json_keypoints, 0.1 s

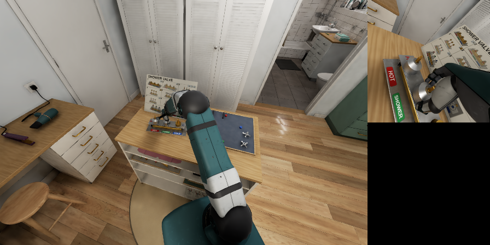R 717 73 75, 1 -1 -100, 99 11 1, 52, tips 15 12 125, 24 79 125, 6 79 125. Base. Head -16 46. Camera -7 150 775, 68 -19 -71, -28 -96 0
{"arm": {"points": [715.6, 74.5, 194.7, 680.9, 68.9, 74.5, 752.5, 76.5, 75.0], "thumb": [15.0, 12.0, 124.6], "index": [23.5, 78.8, 125.2], "middle": [6.1, 79.1, 125.3]}, "base": [0.0, 0.0, 0.000], "head": [-0.283, 0.801]}

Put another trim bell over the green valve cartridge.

{"arm": {"points": [709.0, 65.3, 228.9, 667.8, 60.3, 108.4, 753.1, 67.4, 109.4], "thumb": [15.0, 6.7, 124.6], "index": [23.4, 87.3, 125.2], "middle": [6.1, 86.6, 125.3]}}
